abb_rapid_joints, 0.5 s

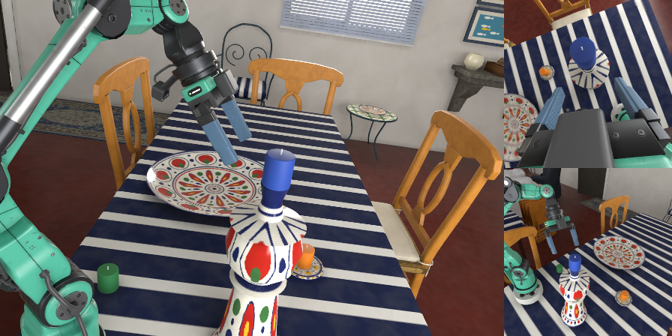R joints 38 -21 42 -32 74 66, 111 -199 394, -9 -57 -82, -99 15 0, 76. Camera -375 -211 598, 90 -3 -44, 4 -99 13
MoveAbsJ [37.6,-21.3,41.6,-31.5,74.0,65.8], vmax, fine, tool0;
g_MoveTo 75.9;

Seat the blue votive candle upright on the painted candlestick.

MoveAbsJ [22.0,-20.5,34.6,-34.2,82.6,79.2], vmax, fine, tool0;
